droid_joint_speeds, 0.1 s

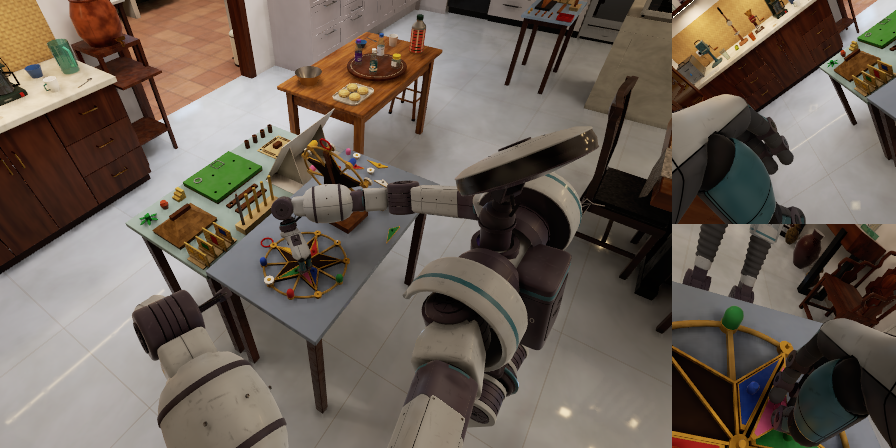R joints 69 14 -67 61 91 -98 -110, 669 11 847, 2 2 -100, -88 47 -1, 0, tips 22 49 153, 34 71 154, 9 66 154. L joints 77 108 -46 118 96 -66 15, 463 582 1335, 4 0 -100, -100 0 -4, 50, tips 21 -23 153, 34 -93 155, 9 -93 155. Torso joints 548. Base. Camera -61 690 2085, 44 -54 -71, -79 -62 -2

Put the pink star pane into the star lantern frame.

[-0.03, 0.02, 0.00, 0.08, -0.01, 0.02, 0.05, 1.00, 0.000, 0.000, 0.000, 0.000, 0.000, 0.000, 0.000, 0.000, 0.000, 0.00, 0.01, 0.00, 0.00, 0.00, 0.00, 0.00, 0.58, 0.000, 0.000, 0.000, 0.000, 0.000, 0.000, 0.000, 0.000, 0.000, 0.000, 0.000, 0.000, 0.00]
